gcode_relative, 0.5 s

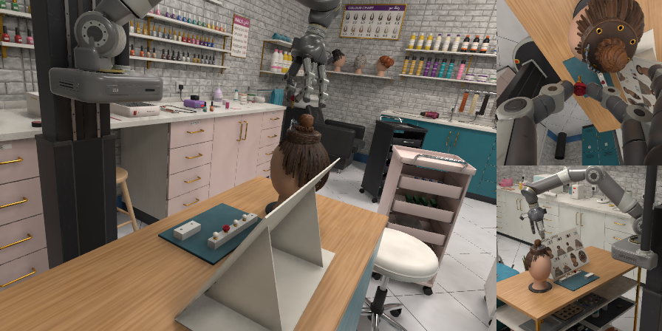R 574 308 391, -10 -19 -98, 88 -48 0, 14, tips 0 -19 176, 30 96 176, 0 18 177, -30 94 176. Base. Camera 963 -597 454, -48 82 -30, 84 53 11

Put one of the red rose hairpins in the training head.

G91 G1 X44.9 Y26.3 Z-41.8 A0.1 B0.0 C15.8 S0.0
